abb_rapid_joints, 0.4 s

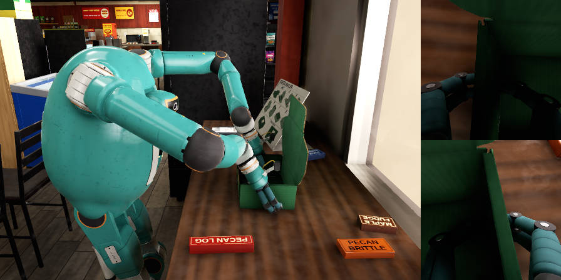R joints 68 43 -82 105 -149 80 3, 507 -142 5, 56 -15 -81, -15 -99 8, 7, tips 0 -10 127, 12 13 130, -12 14 128. L joints 92 41 -106 101 -125 57 5, 507 99 20, 43 1 -90, -2 -100 -2, 22, tips 0 20 128, 12 -19 130, -12 -19 130. Torso joints 486. Base. Camera 323 -1041 527, -2 95 -32, 100 2 -1
T_ROB_R: MoveAbsJ [67.6,42.7,-81.6,104.5,-149.2,80.0,3.2], vmax, fine, tool0;
T_ROB_R: g_MoveTo 6.5;
T_ROB_R: Set_thumb [0.0,-10.3,127.2];
T_ROB_R: Set_index [11.5,12.6,130.3];
T_ROB_R: Set_middle [-11.5,14.0,127.5];
T_ROB_L: MoveAbsJ [92.1,41.2,-105.5,101.1,-125.4,56.6,5.3], vmax, fine, tool0;
T_ROB_L: g_MoveTo 21.9;
T_ROB_L: Set_thumb [0.0,19.7,128.4];
T_ROB_L: Set_index [11.5,-19.4,130.2];
T_ROB_L: Set_middle [-11.5,-19.1,130.2];
Set_torso [485.9];
Set_base [0.0,0.0,0.0];

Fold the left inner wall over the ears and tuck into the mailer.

T_ROB_R: MoveAbsJ [67.2,42.2,-81.9,102.9,-148.0,78.8,2.3], vmax, fine, tool0;
T_ROB_R: g_MoveTo 0.1;
T_ROB_R: Set_thumb [0.0,-8.3,127.6];
T_ROB_R: Set_index [11.5,9.7,128.8];
T_ROB_R: Set_middle [-11.5,9.5,128.9];
T_ROB_L: MoveAbsJ [90.5,44.9,-104.1,101.6,-124.4,51.2,3.5], vmax, fine, tool0;
T_ROB_L: g_MoveTo 0.0;
T_ROB_L: Set_thumb [0.0,3.8,120.7];
T_ROB_L: Set_index [11.5,-7.2,123.7];
T_ROB_L: Set_middle [-11.5,-6.9,123.8];
Set_torso [484.5];
